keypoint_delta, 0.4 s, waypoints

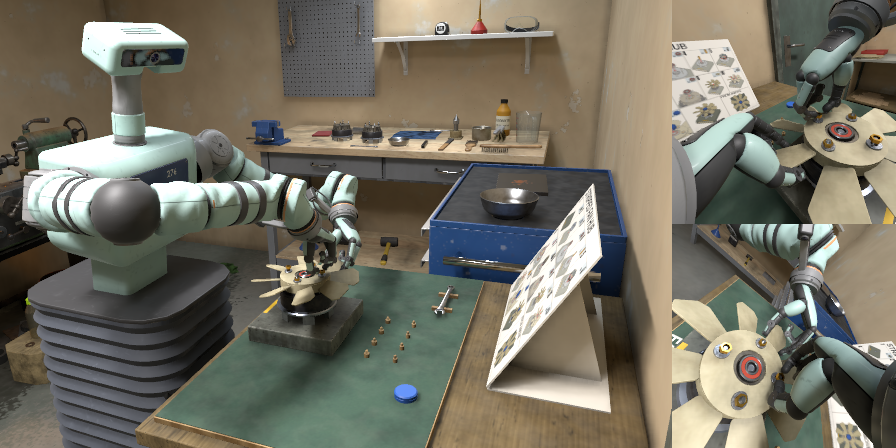R -45 442 1001, 0 100 -2, 64 2 77, 5, tips 14 27 91, 15 53 92, 6 37 57. L -22 463 1073, -46 76 -45, -70 0 71, 20, tips 13 -16 105, 12 -61 106, 5 -36 62. Base. Camera 583, -1 32 95, 100 4 0

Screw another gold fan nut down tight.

R501501500519500502486499505t500500500i500499500m500500505 L500500500503500496497500503t500499500i500502500m500500499 B500500500
